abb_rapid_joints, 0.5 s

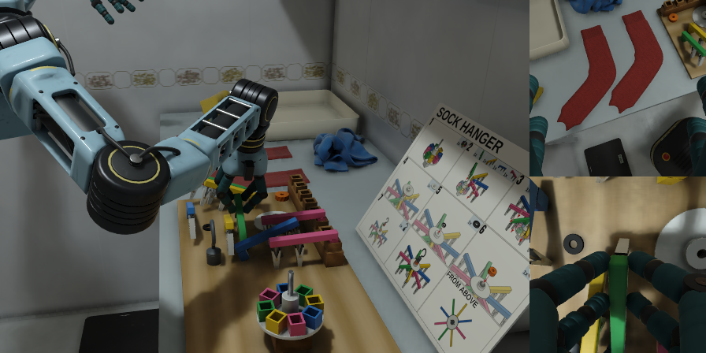R joints 13 60 -18 114 -104 91 -126, 407 -279 882, 0 27 -96, 92 -38 -10, 11, tips 19 -12 132, 19 15 132, -19 14 132, -19 -14 132. L joints 62 69 -17 138 -82 91 -69, 386 183 1204, 55 -41 -73, -67 -73 -9, 112, tips 19 66 131, 19 -66 131, -19 -66 131, -19 66 131. Torso joints 705. Base. Camera -55 -1053 1339, 51 75 -41, 83 -56 0
T_ROB_R: MoveAbsJ [13.4,60.0,-18.1,114.1,-104.3,90.7,-125.6], vmax, fine, tool0;
T_ROB_R: g_MoveTo 10.9;
T_ROB_R: Set_thumb [18.6,-12.4,132.1];
T_ROB_R: Set_index [18.6,14.7,132.1];
T_ROB_R: Set_middle [-18.6,13.9,131.9];
T_ROB_R: Set_ring [-18.6,-13.8,131.8];
T_ROB_L: MoveAbsJ [62.5,69.0,-16.7,138.0,-81.7,90.8,-69.2], vmax, fine, tool0;
T_ROB_L: g_MoveTo 111.7;
T_ROB_L: Set_thumb [18.6,66.1,131.0];
T_ROB_L: Set_index [18.6,-66.2,131.0];
T_ROB_L: Set_middle [-18.6,-66.2,131.0];
T_ROB_L: Set_ring [-18.6,66.2,131.0];
Set_torso [705.3];
Set_base [0.0,0.0,0.0];

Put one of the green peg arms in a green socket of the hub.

T_ROB_R: MoveAbsJ [16.0,59.1,-18.8,113.9,-104.1,92.6,-124.6], vmax, fine, tool0;
T_ROB_R: g_MoveTo 0.0;
T_ROB_R: Set_thumb [18.6,16.6,112.9];
T_ROB_R: Set_index [18.6,-27.8,99.7];
T_ROB_R: Set_middle [-18.6,-28.2,100.0];
T_ROB_R: Set_ring [-18.6,27.1,101.2];
Set_base [0.1,0.1,0.0];
